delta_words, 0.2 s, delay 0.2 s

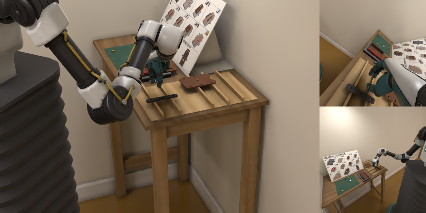R -39 786 1545, 0 100 1, -33 -1 94, 21, tips 15 29 124, 24 64 125, 6 65 126, -10 40 66, -21 40 59. Base. Camera 851, -2 50 87, 100 4 0

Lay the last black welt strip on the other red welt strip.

R right 14 down 16 near 37 tipaway 0 open 1t500500500i500500500m500499500r500500500l500500499 B500500500
